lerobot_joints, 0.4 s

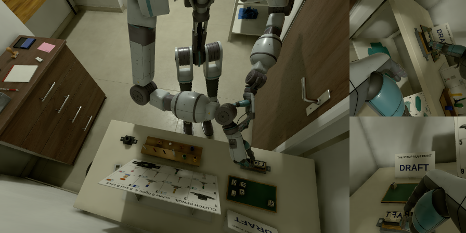R joints 25 18 -55 111 -17 -65 103, 567 138 55, 32 58 -75, 90 -42 5, 4, tips 22 41 153, 25 74 155, 9 56 78. L joints -31 35 -15 122 38 -7 85, 327 121 14, 36 -92 -15, -79 -38 47, 119, tips 21 14 152, 30 -130 154, 6 -130 154. Torso joints 557. Base. Camera 725 -145 890, -46 -4 -89, 10 99 -10
{"right_j1.pos": 24.8, "right_j2.pos": 17.6, "right_j3.pos": -55.3, "right_j4.pos": 110.7, "right_j5.pos": -17.0, "right_j6.pos": -64.7, "right_j7.pos": 102.8, "right_grip.pos": 3, "right_thumb_x.pos": 22.4, "right_thumb_y.pos": 40.6, "right_thumb_z.pos": 153.2, "right_index_x.pos": 24.7, "right_index_y.pos": 73.6, "right_index_z.pos": 155.0, "right_middle_x.pos": 8.9, "right_middle_y.pos": 55.9, "right_middle_z.pos": 78.2, "left_j1.pos": -30.6, "left_j2.pos": 35.3, "left_j3.pos": -14.9, "left_j4.pos": 122.2, "left_j5.pos": 38.2, "left_j6.pos": -7.3, "left_j7.pos": 85.1, "left_grip.pos": 100, "left_thumb_x.pos": 21.4, "left_thumb_y.pos": 13.5, "left_thumb_z.pos": 151.9, "left_index_x.pos": 29.9, "left_index_y.pos": -129.6, "left_index_z.pos": 153.6, "left_middle_x.pos": 5.8, "left_middle_y.pos": -130.1, "left_middle_z.pos": 154.5, "t1.pos": 557.1, "forward.pos": 0.0, "left.pos": 0.0, "turn_left.pos": 0.0}

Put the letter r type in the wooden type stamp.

{"right_j1.pos": 26.2, "right_j2.pos": 17.5, "right_j3.pos": -55.0, "right_j4.pos": 109.6, "right_j5.pos": -12.0, "right_j6.pos": -65.3, "right_j7.pos": 102.1, "right_grip.pos": 0, "right_thumb_x.pos": 24.5, "right_thumb_y.pos": 52.2, "right_thumb_z.pos": 150.1, "right_index_x.pos": 26.2, "right_index_y.pos": 62.2, "right_index_z.pos": 151.5, "right_middle_x.pos": 8.9, "right_middle_y.pos": 55.9, "right_middle_z.pos": 78.1, "left_j1.pos": -30.6, "left_j2.pos": 35.4, "left_j3.pos": -15.0, "left_j4.pos": 122.1, "left_j5.pos": 38.2, "left_j6.pos": -7.3, "left_j7.pos": 85.1, "left_grip.pos": 100, "left_thumb_x.pos": 21.4, "left_thumb_y.pos": 13.5, "left_thumb_z.pos": 151.9, "left_index_x.pos": 29.9, "left_index_y.pos": -129.5, "left_index_z.pos": 153.6, "left_middle_x.pos": 5.8, "left_middle_y.pos": -130.1, "left_middle_z.pos": 154.5, "t1.pos": 557.3, "forward.pos": -0.1, "left.pos": 0.1, "turn_left.pos": 0.0}
